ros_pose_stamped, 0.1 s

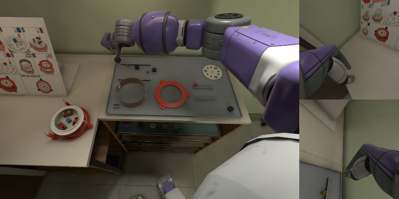R 669 -152 77, 31 -30 -90, 82 57 10, 0, tips 15 39 125, 16 56 126, 6 44 68, -10 41 60. L 512 364 134, 0 0 -100, -71 -71 0, 9, tips 15 -29 124, 15 -64 125, 7 -43 74, -10 -40 66. Base. Head -29 60. Camera 131 -33 533, 44 -25 -86, -49 -87 0
right_pose: {position: {x: 0.6689, y: -0.1522, z: 0.0771}, orientation: {x: 0.460, y: 0.860, z: -0.058, w: 0.213}}
right_gripper: {position: 0.0000}
right_thumb: {thumb_x: 0.0148, thumb_y: 0.0390, thumb_z: 0.1249}
right_index: {index_x: 0.0160, index_y: 0.0557, index_z: 0.1261}
right_middle: {middle_x: 0.0065, middle_y: 0.0439, middle_z: 0.0677}
right_ring: {ring_x: -0.0100, ring_y: 0.0411, ring_z: 0.0601}
left_pose: {position: {x: 0.5116, y: 0.3638, z: 0.1337}, orientation: {x: -0.924, y: 0.382, z: -0.001, w: 0.000}}
left_gripper: {position: 0.0095}
left_thumb: {thumb_x: 0.0148, thumb_y: -0.0291, thumb_z: 0.1240}
left_index: {index_x: 0.0152, index_y: -0.0640, index_z: 0.1254}
left_middle: {middle_x: 0.0067, middle_y: -0.0431, middle_z: 0.0738}
left_ring: {ring_x: -0.0099, ring_y: -0.0400, ring_z: 0.0660}
base: {forward: 0.0000, left: 0.0000, turn_left: 0.000}
head: {pan: -0.510, tilt: 1.041}

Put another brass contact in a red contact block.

right_pose: {position: {x: 0.6346, y: -0.1073, z: 0.0891}, orientation: {x: 0.421, y: 0.879, z: -0.052, w: 0.216}}
right_thumb: {thumb_x: 0.0156, thumb_y: 0.0463, thumb_z: 0.1228}
right_index: {index_x: 0.0170, index_y: 0.0478, index_z: 0.1237}
right_middle: {middle_x: 0.0065, middle_y: 0.0439, middle_z: 0.0666}
right_ring: {ring_x: -0.0100, ring_y: 0.0412, ring_z: 0.0601}
left_pose: {position: {x: 0.5111, y: 0.3639, z: 0.1335}, orientation: {x: -0.924, y: 0.383, z: 0.000, w: 0.001}}
left_gripper: {position: 0.0089}
left_thumb: {thumb_x: 0.0149, thumb_y: -0.0290, thumb_z: 0.1240}
left_index: {index_x: 0.0152, index_y: -0.0635, index_z: 0.1254}
left_middle: {middle_x: 0.0067, middle_y: -0.0432, middle_z: 0.0736}
left_ring: {ring_x: -0.0099, ring_y: -0.0400, ring_z: 0.0658}
base: {forward: 0.0000, left: 0.0001, turn_left: 0.000}
head: {pan: -0.511, tilt: 1.040}
